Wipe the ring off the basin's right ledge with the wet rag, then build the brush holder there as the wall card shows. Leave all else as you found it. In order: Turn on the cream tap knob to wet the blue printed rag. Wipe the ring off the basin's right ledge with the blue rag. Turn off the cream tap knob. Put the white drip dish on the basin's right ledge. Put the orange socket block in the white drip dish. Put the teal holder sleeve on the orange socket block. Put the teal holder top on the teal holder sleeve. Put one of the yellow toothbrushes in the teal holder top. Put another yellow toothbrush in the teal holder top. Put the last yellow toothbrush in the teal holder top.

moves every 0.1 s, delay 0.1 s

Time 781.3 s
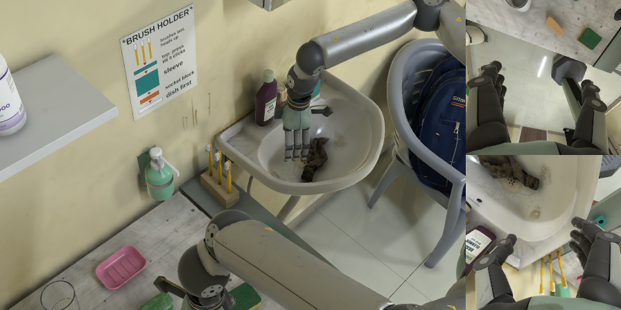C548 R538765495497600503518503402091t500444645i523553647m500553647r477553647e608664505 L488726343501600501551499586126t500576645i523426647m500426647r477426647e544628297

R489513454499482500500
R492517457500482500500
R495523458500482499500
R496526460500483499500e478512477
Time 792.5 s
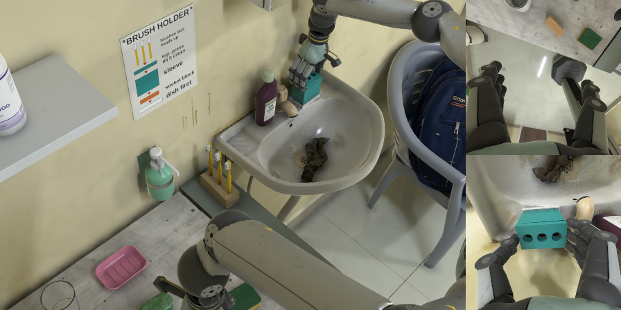C548 R557764564494600503430497429075t500451645i523544646m500544646r477544647e617677514 L488726343501600501551499586126t500576645i523426647m500426647r477426647e544628297

R501502498499500497500
R500501499499500497500
R499502499500500497500
R501504498500500498500
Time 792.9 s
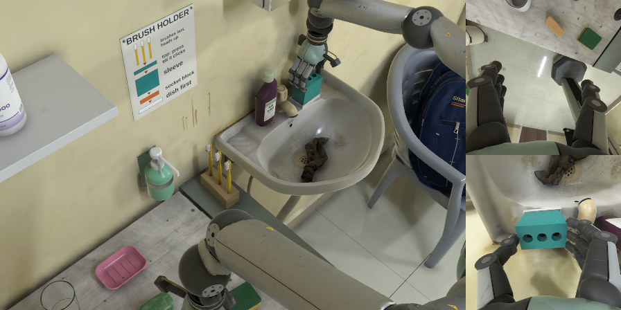C548 R557765564498600501430499429075t500451645i523544646m500544646r477544647e609679509 L488726343501600501551499586126t500576645i523426647m500426647r477426647e544628297

R501504498500500498500
R504499498500500501500e502500502
Re508496507
hold
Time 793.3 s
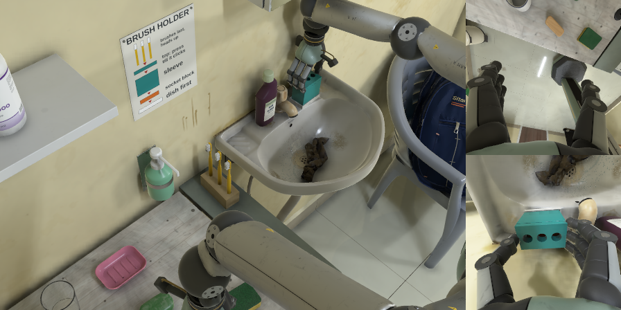C548 R557765564500600502430501429075t500451645i523544646m500544646r477544646e605682506 L488726343501600501551499586126t500576645i523426647m500426647r477426647e544628297

hold
R502499498
hold
R503501498t500527496i500487499m500487499r500487499
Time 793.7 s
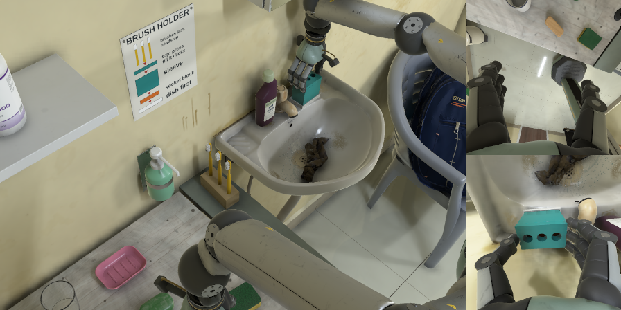C548 R557766564499600501430500429075t500451645i523544646m500544646r477544646e606681507 L488726343501600501551499586126t500576645i523426647m500426647r477426647e544628297

R503503498t500530495i500485499m500485499r500486499
R503505499t500531495i500484499m500484499r500485499
R503507498r500484499
R503509498i500483499
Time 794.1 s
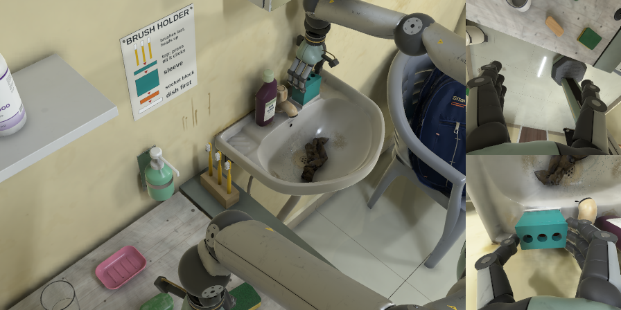C548 R557766564499600502430500429074t500452645i523544646m500544646r477544646e606682506 L488726343501600501551499586126t500576645i523426647m500426647r477426647e544628297

R503511498
R502513498
R502515498
R502500500500500500500
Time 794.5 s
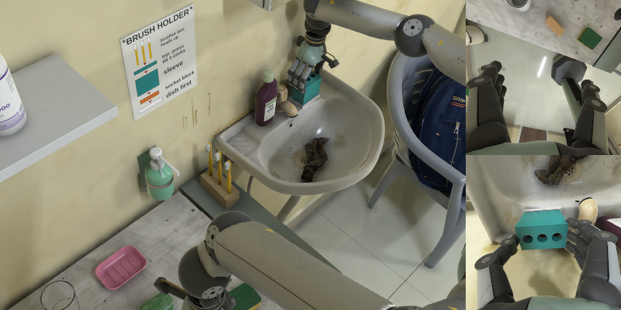C548 R557766564498600502430500429074t500452644i523544646m500544646r477544646e606682506 L488726343501600501551499586126t500576645i523426647m500426647r477426647e544628298

R502500499
hold
hold
hold
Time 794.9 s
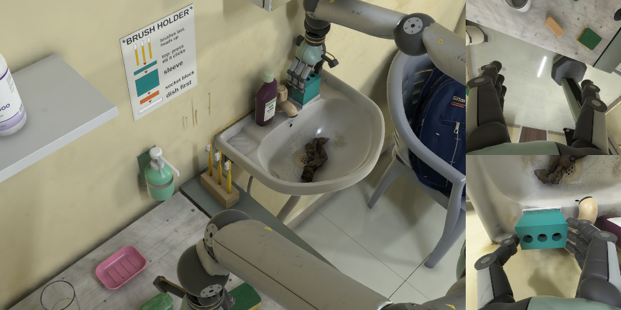C548 R556766565498600502430500429074t500452644i523544646m500544646r477544647e607681507 L488726343501600501551499586126t500576645i523426647m500426647r477426647e544628298

hold
R502499498
hold
hold
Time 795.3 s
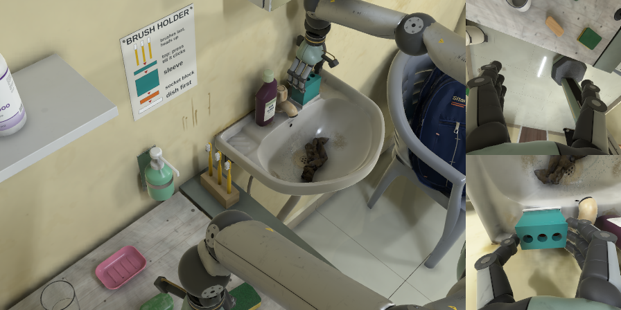C548 R556766564498600502430500429074t500452644i523544647m500544646r477544647e607681507 L488726343501600501551499586126t500576645i523426647m500426647r477426647e544628297

hold
hold
hold
hold
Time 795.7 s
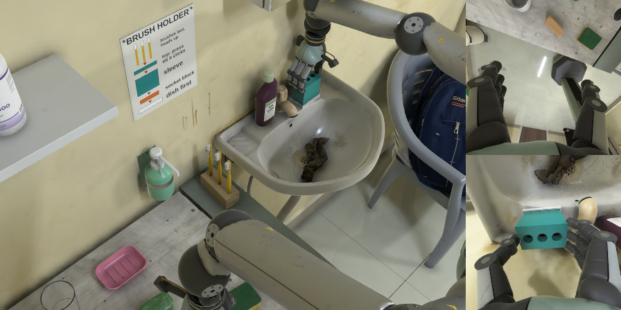C548 R556766564498600502430500429074t500452644i523544647m500544646r477544647e607681507 L488726343501600501551499586126t500576645i523426647m500426647r477426647e544628297

hold
Rt500527497i500485499m500485499r500485499
Rt500512500i500493500m500493500r500493500
Rt500499500i500500501m500500501r500501500
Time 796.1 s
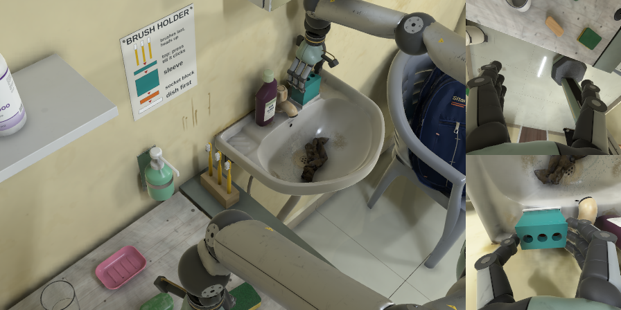C548 R556766565498600502430500429074t500452644i523544647m500544647r477544647e607681507 L488726343501600501551499586126t500576645i523426647m500426647r477426647e544628297

Ri500501500m500501500
Ri500501500m500501500r500501500
Rt500500499r500501500
Rt500499500i500502500m500502500r500502500
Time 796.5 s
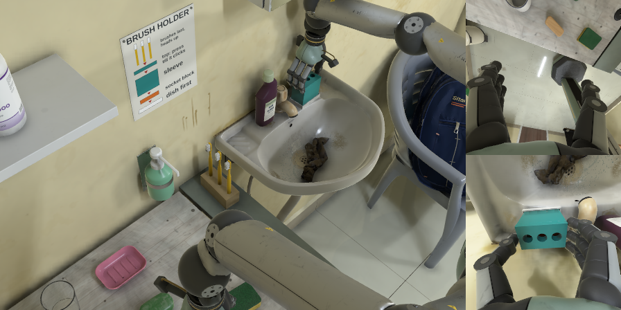C548 R556766564498600502430500429078t500450644i523545647m500545647r477545647e607681507 L488726343501600501551499586126t500576645i523426647m500426647r477426647e544628297

R503499498t500495500i500506500m500506500r500506500
Rt500494501i500506500m500506500r500506500
Rt500496501
Rt500499501
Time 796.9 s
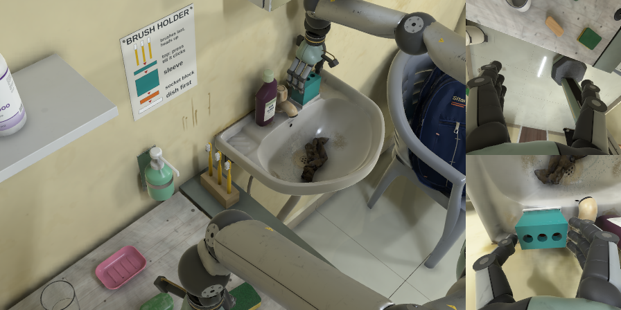C548 R556766565498600502430500429085t500446644i523550647m500550647r477550647e607681507 L488726343501600501551499586126t500576645i523426647m500426647r477426647e544628297

Rt500501500
Rt500502500
hold
hold
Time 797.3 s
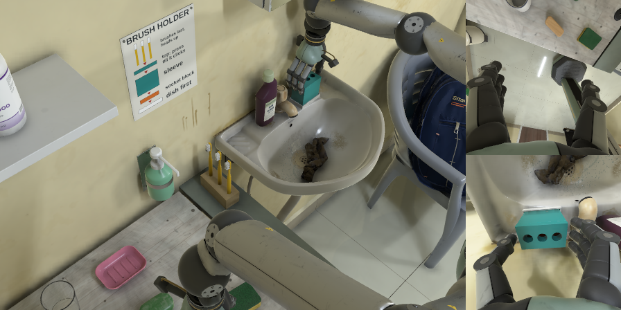C548 R556766565498600502430500429088t500446645i523552647m500551647r477552647e607681507 L488726343501600501551499586126t500576645i523426647m500426647r477426647e544628297

hold
R503498498
R504494497500499500500
R504489497e499495498
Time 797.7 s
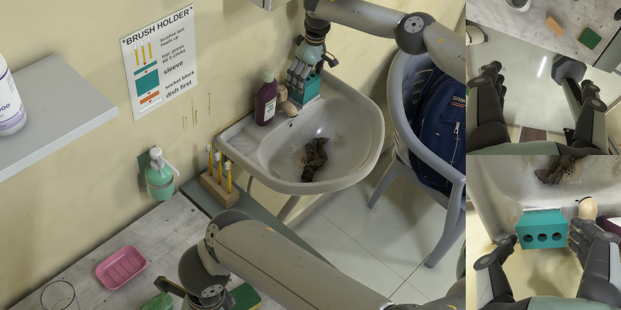C548 R556766565498600502430500429087t500446645i523552647m500551647r477552647e607681507 L488726343501600501551499586126t500576645i523426647m500426647r477426647e544628297

R503485498500500500500e499492498
R502484498e500489500
R503489498e499494498
R503494498e497500497
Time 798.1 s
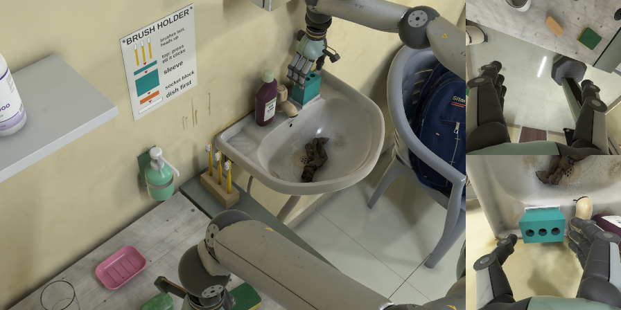C548 R557761564499600502430500428087t500446645i523552647m500551647r477552647e608677508 L488726343501600501551499586126t500576645i523426647m500426647r477426647e544628297

Re497503498
hold
Rt500501500
R507499494500501500500t500504500i500496500m500496500r500496500
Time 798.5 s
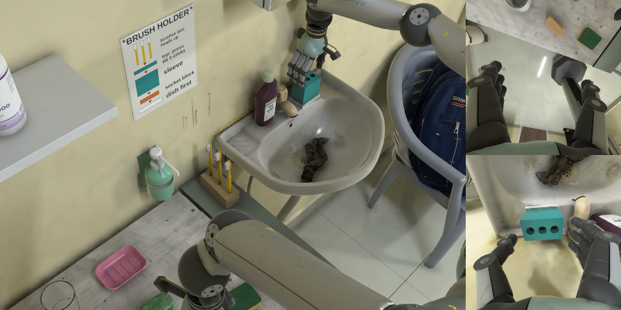C548 R557759564498600502430500429087t500446645i523552647m500552647r477552647e608676508 L488726343501600501551499586126t500576645i523426647m500426647r477426647e544628297

R511496489501501501500t500508500i500493500m500493500r500493500e530484518
R510495479503502502500t500511500i500490500m500490500r500490500e544481524
R507498469504503503500t500510500i500489500m500489500r500489500e542490520
R498503462505504504500t500508500i500488500m500488500r500488500e530497513
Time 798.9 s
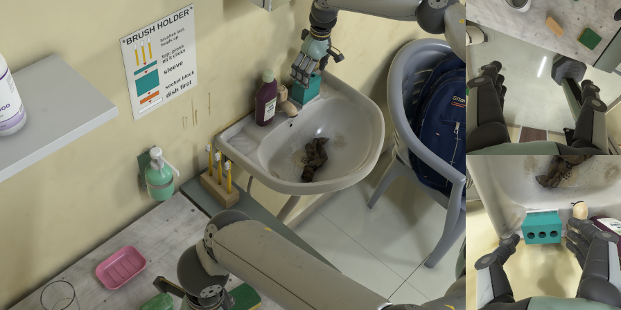C548 R559758560498600504429501430076t500452645i523546647m500546647r477546647e621670515 L488726343501600501551499586126t500576645i523426647m500426647r477426647e544628297

R486510457505504505500i500488500m500488500r500488500e511502505
R478515453505504505500t500505500i500488500m500488500r500488500
R478517454504504504500t500507500i500488500m500488500r500488500
R478516454504504504500t500510500i500488500m500488500r500488500
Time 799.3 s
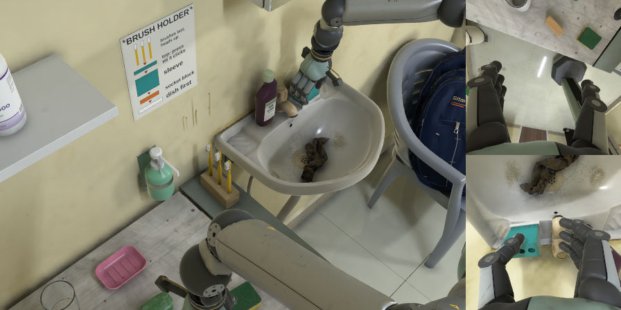C548 R554762543491599513424502435055t500459645i523532647m500532647r477532647e630670519 L488726343501600501551499586126t500576645i523426647m500426647r477426647e544628297

R480516454505504505500t500512500i500493500m500493500r500493500
R480514454505504505500t500512500i500494500m500494500r500494500
R480514453505504505500t500512500i500496500m500496500r500496500e474506488
R478511454505504505500t500503499i500497499m500497499r500497499
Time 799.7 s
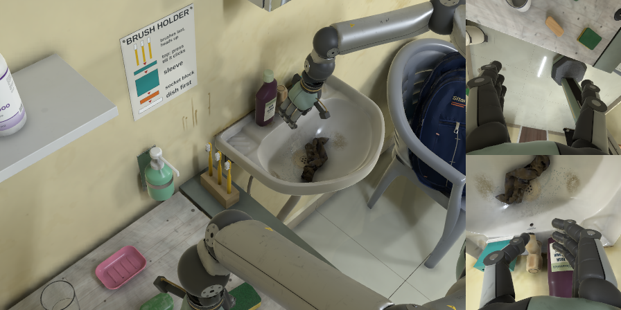C548 R544769523486597521420501440034t500470645i523522647m500522647r477522647e623674517 L488726343501600501551499586126t500576645i523426647m500426647r477426647e544628297

R477508453505504506500t500510497i500492498m500492498r500492498
R477504454504504506500t500502500i500499500m500499500r500499500
R478501454504504505500t500502500
R478499453505504505500t500508498i500497499m500497499r500497499e463502470
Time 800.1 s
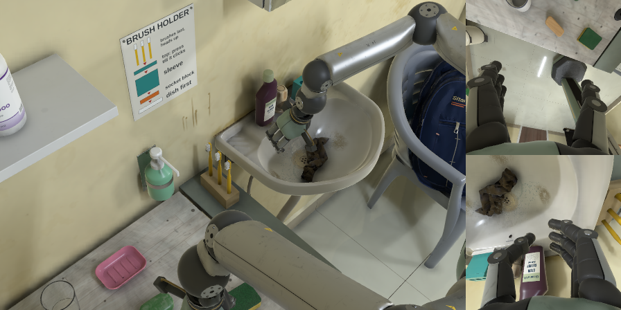C548 R534773503480594529417499445020t500478644i523516646m500516646r477516646e611677510 L488726343501600501551499586126t500576645i523426647m500426647r477426647e544628297

R479500454505504505500t500500501i500501500m500501500r500501500e464502467
R478501454504504506500t500500501e463498462
R477504454504504506500t500498502m500503501e464498457
R476505457504503505500t500500501e466505455
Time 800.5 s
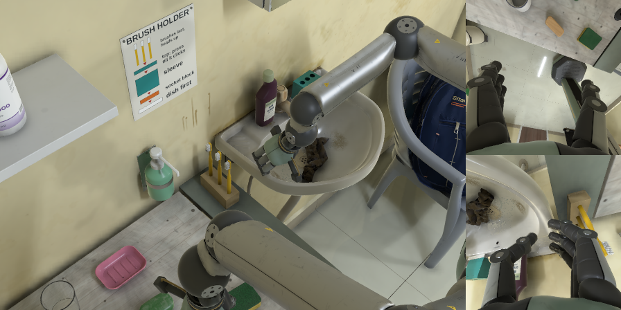C548 R523773483475590537414496450019t500480644i523517646m500517646r477517646e595677495 L488726343501600501551499586126t500576645i523426647m500426647r477426647e544628297

R473505460504503504500
R472504469502502504500
R475504484
R482504496
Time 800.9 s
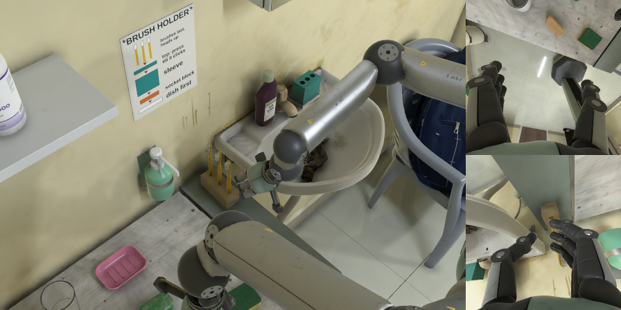C548 R511776466471586543412493454021t500480645i523518646m500518647r477518646e582680477 L488726343501600501551499586126t500576645i523426647m500426647r477426647e544628297

R491504504
R497503507
hold
hold
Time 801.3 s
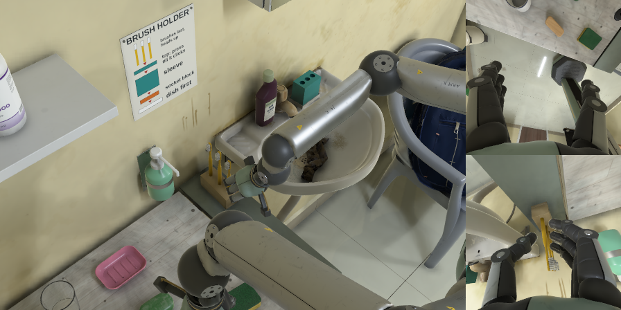C548 R505778466471586542412493453020t500480645i523518646m500518647r477518646e580683473 L488726343501600501551499586126t500576645i523426647m500426647r477426647e544628297

R501499500
hold
hold
hold
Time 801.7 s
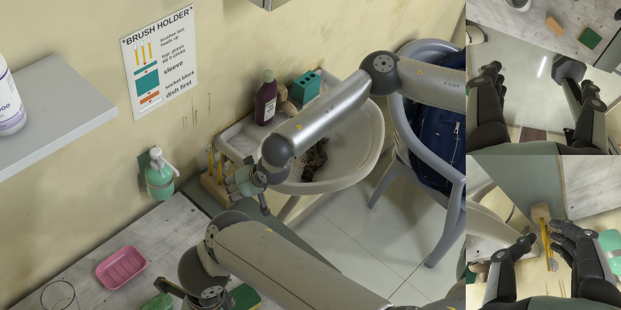C548 R505778466470586542412492453020t500480645i523518646m500518647r477518646e580683473 L488726343501600501551499586126t500576645i523426647m500426647r477426647e544628297

R498502507
R494504514501500500500
R490507521
R487509525
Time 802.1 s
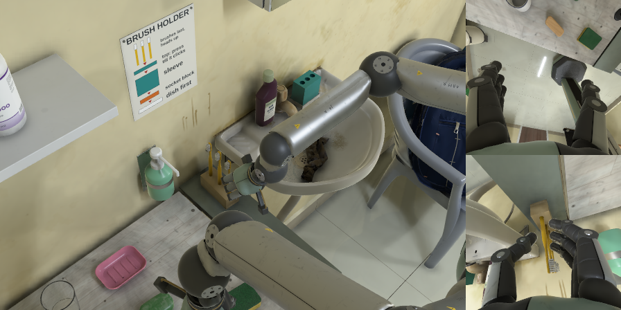C548 R503779469471585543412493453020t500480645i523518646m500518647r477518646e580684473 L488726343501600501551499586126t500576645i523426647m500426647r477426647e544628297

R490508523
R494505516
R498501508
hold
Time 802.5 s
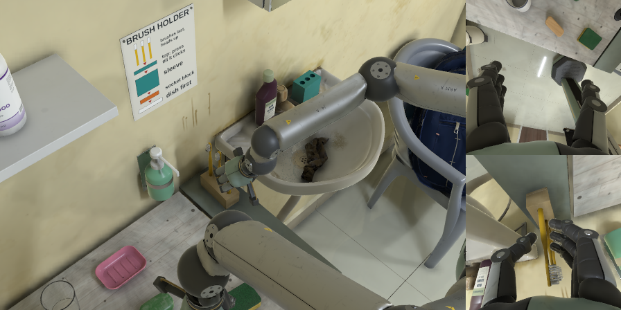C548 R498783478471585543412493453020t500480645i523518646m500518647r477518646e580687473 L488726343501600501551499586126t500576645i523426647m500426647r477426647e544628297

hold
hold
Rt500503500i500499501m500498500r500499501
Rt500506500i500496501m500495500r500496501
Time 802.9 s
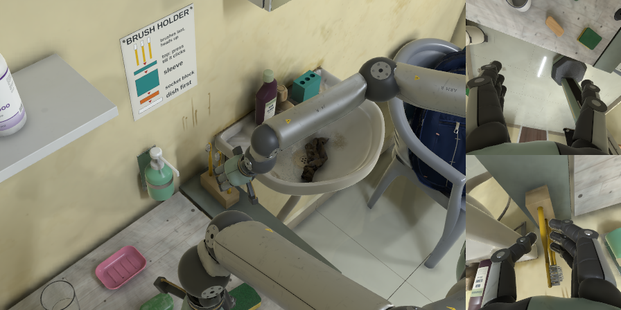C548 R498783478470585543412493453020t500480645i523518646m500518647r477518646e580687473 L488726343501600501551499586126t500576645i523426647m500426647r477426647e544628297

Ri500495500
Rt500506500i500494500m500495500r500494500
Rt500506500i500494500m500495500r500494500 L502499500
Rt500506500i500494500m500495500r500494500
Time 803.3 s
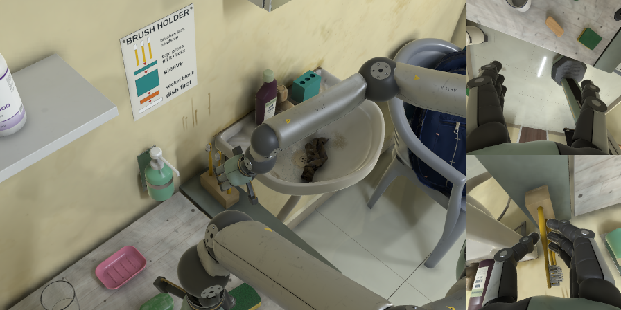C548 R498783479470585543412493453011t500485645i523514647m500514647r477514647e580687473 L488726343501600501551499586126t500576645i523426647m500426647r477426647e544628297

Rt500501500i500494500m500499500r500494500
Ri500494499m500500499r500494499
Rt500505498i500499499m500496498r500498499
Rt500508497i500499499m500494498r500498499
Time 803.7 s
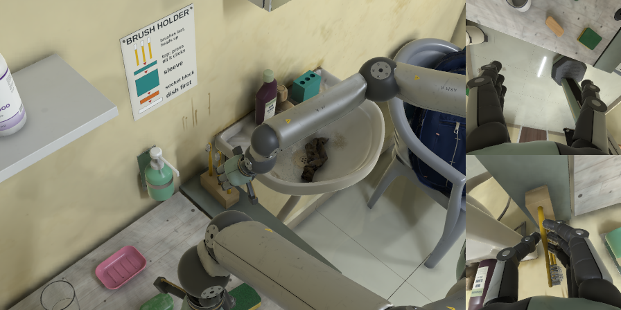C548 R498783479470585543412493453009t500487646i523507647m500514648r477507647e580687473 L488726343501600501551499586126t500576645i523426647m500426647r477426647e544628297

Rt500510496i500499499m500493498r500498499
hold
Ri500498499m500491497
Rr500499499
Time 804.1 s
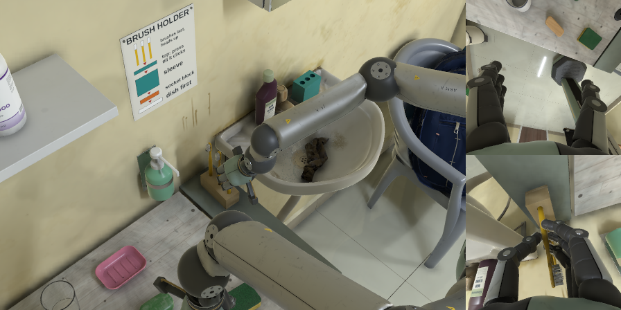C548 R498783479470585543412493453007t500490645i523506646m500515648r477505646e580687473 L488726343501600501551499586126t500576645i523426647m500426647r477426647e544628297

Rm500490497
R502498501
R502491501
R502481500e499487500
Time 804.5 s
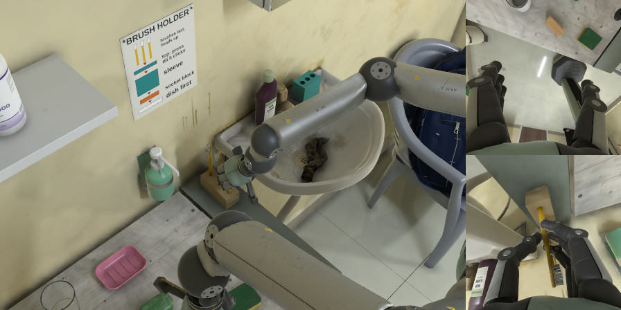C548 R498783479470585543412493453007t500490645i523505645m500515648r477504645e580687473 L488726343501600501551499586126t500576645i523426647m500426647r477426647e544628297

R502467500
R504456498
R508454488
R513458478e501471496
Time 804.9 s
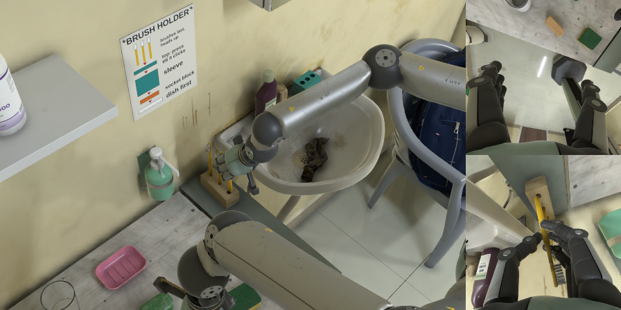C548 R498770478470585543412493453007t500490645i523505645m500515648r477504645e581679475 L488726343501600501551499586126t500576645i523426647m500426647r477426647e544628297

R518469475e500467490
R522478479500501500500e502469492
R526485498e508478507
R528489520e516485524
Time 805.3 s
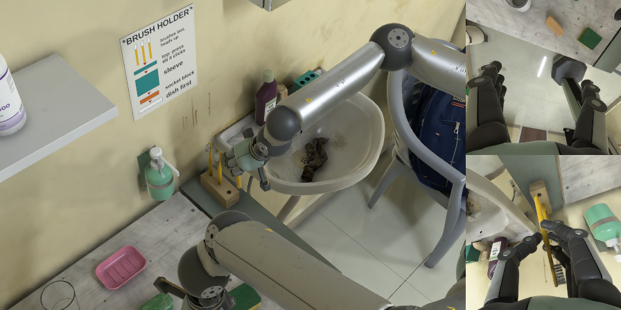C548 R505756468470585543412493453007t500490645i523505645m500515648r477504645e583664474 L488726343501600501551499586126t500576645i523426647m500426647r477426647e544628297

R529491537500501500500e522489533
R529491544t500506498e526491536
R529491546e529491536
R529491543e531491533
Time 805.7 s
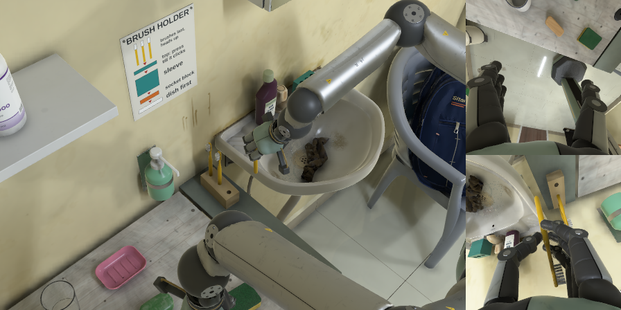C548 R517752482470585544411492454007t500490645i523505645m500515648r477504645e593658488 L488726343501600501551499586126t500576645i523426647m500426647r477426647e544628298

R530490544
R530490544
R530491546500501500500
R529492545e537497525
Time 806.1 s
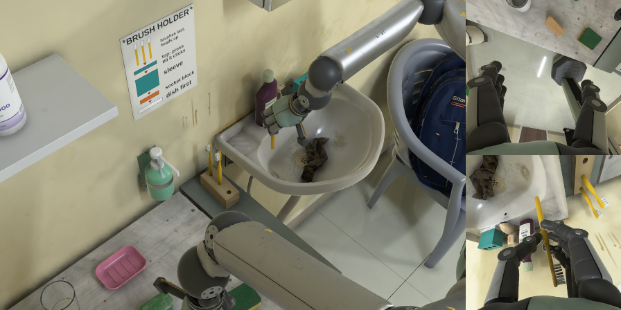C548 R529748501470585544411493454007t500490645i523505645m500515648r477504645e608655502 L488726343501600501551499586126t500576645i523426647m500426647r477426647e544628297

R529491546e539499524
R529491545e540505524
R529491544501501500500e540507521
R530491545e540504517
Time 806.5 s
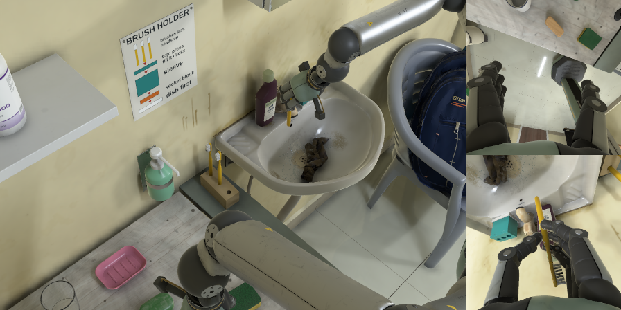C548 R541744520471585544411492455007t500490645i523505645m500515648r477504645e626655513 L488726343501600501551499586126t500576645i523426647m500426647r477426647e544628297

R530491545e540504514
R530491545e539504511
R529490544500501501500e537505509
R528489544e534505507
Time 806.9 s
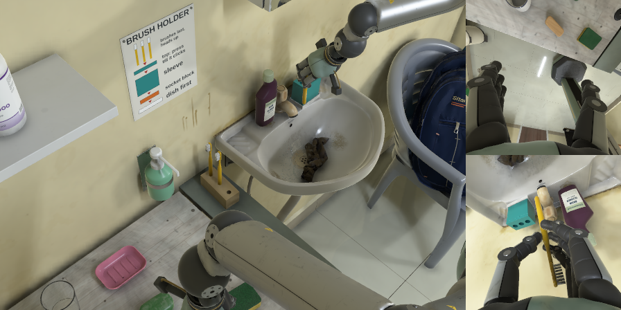C548 R553741540471585544411493455007t500490645i523505645m500515648r477504645e644657520 L488726343501600501551499586126t500576645i523426647m500426647r477426647e544628297

R526489542m500489496e529506505
R522491537e523509504
R513495528e511513504
R504500518e500508502
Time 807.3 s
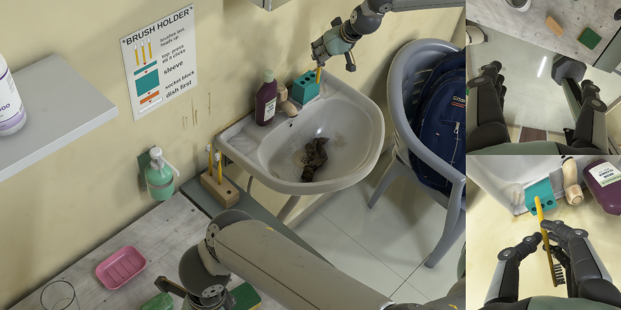C548 R564737558471585544411492456007t500490645i523505645m500514648r477504645e658660523 L488726343501600501551499586126t500576645i523426647m500426647r477426647e544628297

R500502509
R499500503
hold
hold
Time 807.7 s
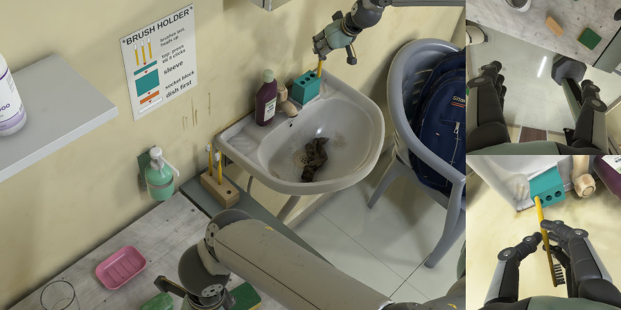C548 R565737564471585544410492456007t500490645i523505645m500514648r477504645e658662523 L488726343501600501551499586126t500576645i523426647m500426647r477426647e544628298

hold
hold
hold
hold
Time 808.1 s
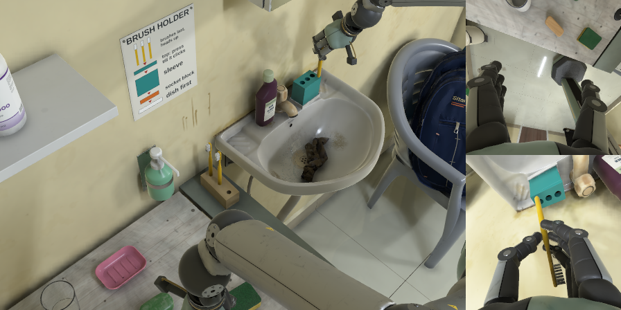C548 R565737564471585545410492456007t500490645i523505645m500514648r477504645e658662523 L488726343501600501551499586126t500576645i523426647m500426647r477426647e544628297

R500499498
hold
hold
R501499499
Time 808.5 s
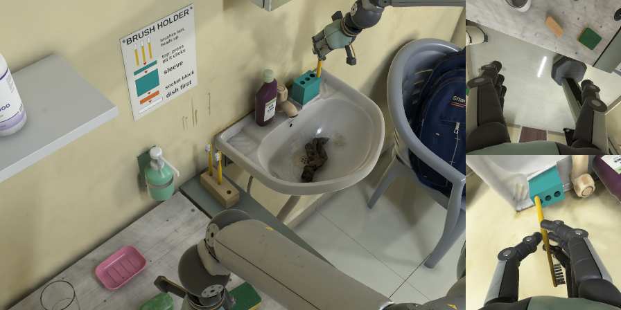C548 R565737563471585545410492456007t500490645i523505645m500514648r477504645e658662523 L488726343501600501551499586126t500576645i523426647m500426647r477426647e544628297

hold
hold
R498499507500500503500
R495499514499500505500
